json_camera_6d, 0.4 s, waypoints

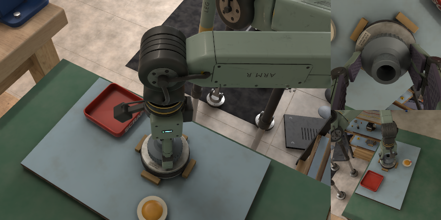R 0 69 654, 1 57 82, -10 -82 57, 69. Camera 652, -1 -57 -82
{"arm": {"position": [0.000, 0.069, 0.654], "rotation": [-0.994, 0.091, -0.053, -0.104, -0.816, 0.568], "gripper": 0.069}}

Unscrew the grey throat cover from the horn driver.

{"arm": {"position": [0.000, 0.069, 0.654], "rotation": [-0.555, 0.683, -0.474, -0.832, -0.453, 0.321], "gripper": 0.054}}
